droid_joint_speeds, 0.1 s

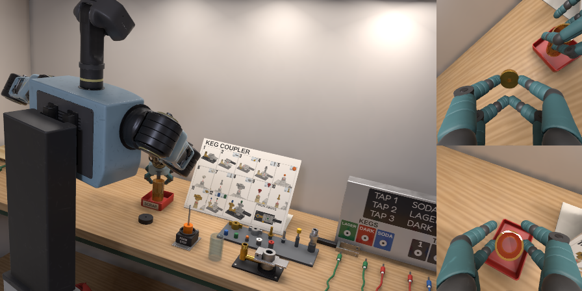R joints 55 -15 -83 44 -144 40 -61, 558 198 970, 48 42 -77, 66 -75 0, 37, tips 19 -27 131, 19 27 131, -19 29 131, -19 -29 131. L joints 49 79 -80 125 29 -58 133, 462 330 1025, 56 12 -82, -29 -90 -33, 23, tips 19 19 130, 19 -19 130, -19 -6 126, -19 5 126. Torso joints 881. Base. Camera -719 -968 1730, 78 54 -33, 60 -79 11

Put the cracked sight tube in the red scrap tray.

[-0.02, -0.09, -0.02, -0.21, 0.05, -0.12, -0.08, 0.67, 0.000, 0.000, 0.000, 0.000, 0.000, 0.000, 0.000, 0.000, 0.000, 0.000, 0.012, -0.001, 0.00, 0.00, 0.00, 0.00, 0.00, 0.00, 0.00, 0.94, 0.000, 0.000, 0.000, 0.000, 0.000, 0.000, 0.000, 0.000, 0.000, 0.000, 0.000, 0.000, 0.000, 0.000, 0.000, 0.00]
